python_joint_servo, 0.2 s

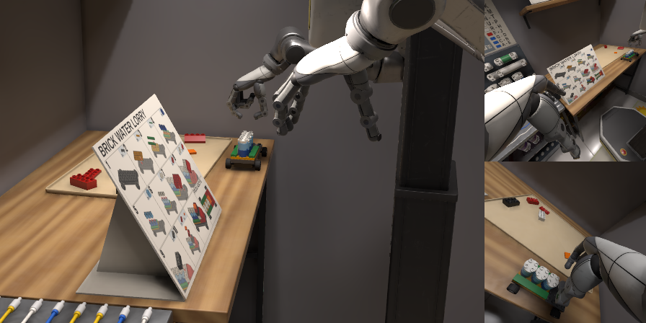R joints -27 32 -6 136 19 -65 14, 369 -367 127, 0 0 -100, 99 11 0, 16, tips 16 28 122, 18 73 124, 7 47 80, -11 44 71. L joints -56 20 83 136 117 -103 -27, 30 500 345, -7 -33 -94, -98 19 0, 104, tips 9 10 133, 25 -112 135, 6 -113 135, -11 -113 131. Torso joints 873. Base. Camera -87 1430 578, 24 -92 -30, -97 -26 2
right.servo_j([-0.479, 0.560, -0.101, 2.373, 0.331, -1.128, 0.243])
right.gripper.move(0.016)
right.move_thumb(0.016, 0.028, 0.122)
right.move_index(0.018, 0.073, 0.124)
right.move_middle(0.007, 0.047, 0.080)
right.move_ring(-0.011, 0.044, 0.071)
left.servo_j([-0.985, 0.345, 1.453, 2.367, 2.046, -1.804, -0.466])
left.gripper.move(0.104)
left.move_thumb(0.009, 0.010, 0.133)
left.move_index(0.025, -0.112, 0.135)
left.move_middle(0.006, -0.113, 0.135)
left.move_ring(-0.011, -0.113, 0.131)
torso.move(0.873)
base.move(0.000, 0.000, 0.000)

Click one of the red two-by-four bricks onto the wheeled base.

right.servo_j([-0.478, 0.559, -0.103, 2.372, 0.331, -1.129, 0.243])
right.gripper.move(0.017)
right.move_index(0.018, 0.074, 0.124)
left.servo_j([-0.984, 0.344, 1.453, 2.367, 2.045, -1.805, -0.467])
